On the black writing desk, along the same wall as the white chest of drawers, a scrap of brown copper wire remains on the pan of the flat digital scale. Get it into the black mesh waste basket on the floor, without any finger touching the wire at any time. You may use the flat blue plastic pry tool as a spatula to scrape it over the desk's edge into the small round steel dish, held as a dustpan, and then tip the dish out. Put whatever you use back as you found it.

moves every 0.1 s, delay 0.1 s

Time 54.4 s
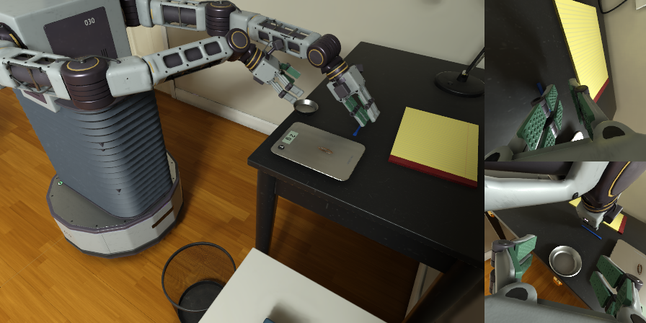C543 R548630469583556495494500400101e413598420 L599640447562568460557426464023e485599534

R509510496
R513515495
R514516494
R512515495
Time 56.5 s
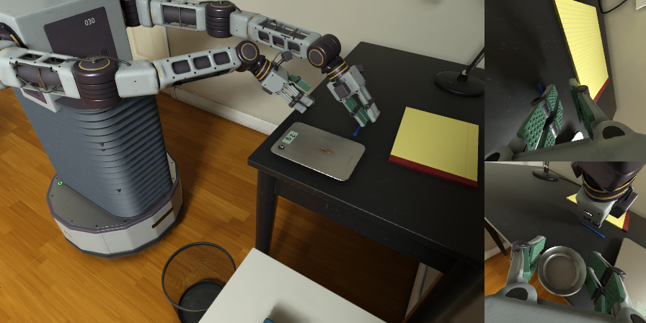C543 R553637467583556492491500400077e415601426 L600640447562568460557426464023e485599534

R458499501500513500500
R454502498500515500500
R458514490500514501500
R465524481500514501500
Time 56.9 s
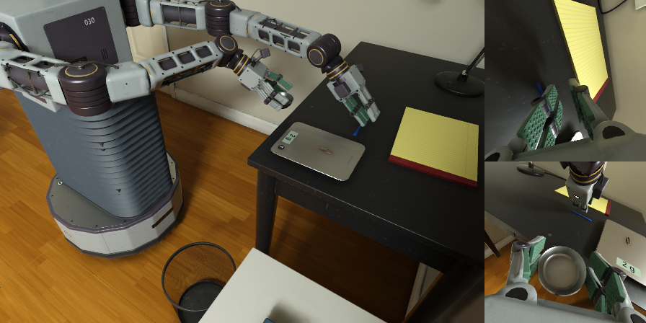C543 R535637467580555478473500404077e412600416 L599639447562568460557426464023e485598534

R471531475500513501500
R476533472500511500500e495504490
R479533471500511500500e495503491
R482529472500510501500e496507493
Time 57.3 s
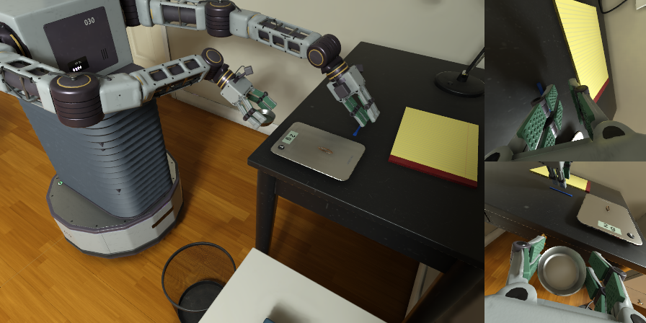C543 R522650457575555463456500410077e408603409 L599640447562568460557426463023e485598534

R491523475500507501500e497503495
R501512478500504500500e500494499
R507505480e500495500
R510502482501501500500
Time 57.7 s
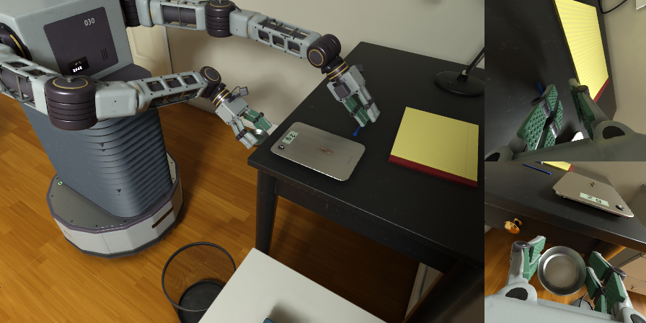C543 R519660446570555455446500416077e406603406 L599640447562568460557426464023e485598534

R510500485
R508500489500500500500
R505498494
hold
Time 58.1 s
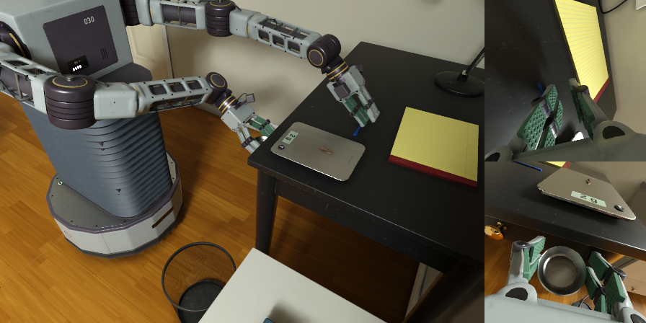C543 R523662439569556455445500416077e406603406 L599640447562568460557426463023e485598534

hold
hold
hold
L499499500499500499500
L500501499499501498500
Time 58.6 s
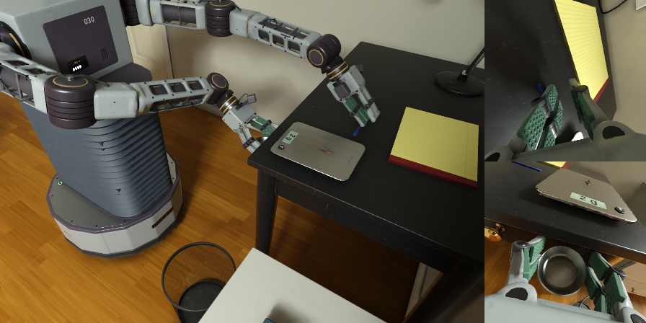C543 R524661439570556455445500416077e406603406 L600640447562567460557426464023e485598534

L500503498499501497500
L499502498498500497500
L498502499
L498502501
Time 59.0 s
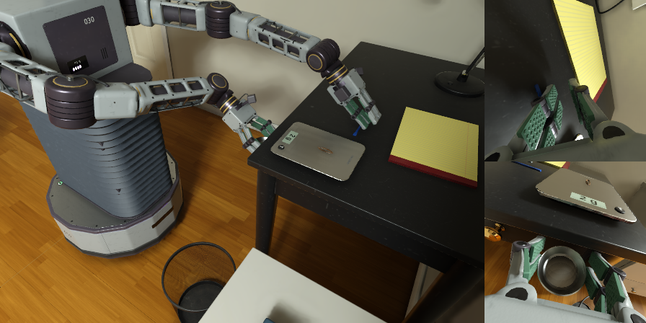C543 R524661439570556455445500416077e406603406 L601641446564564458554423465023e485599534

L498502501
L497502501
L496501500
L497501500
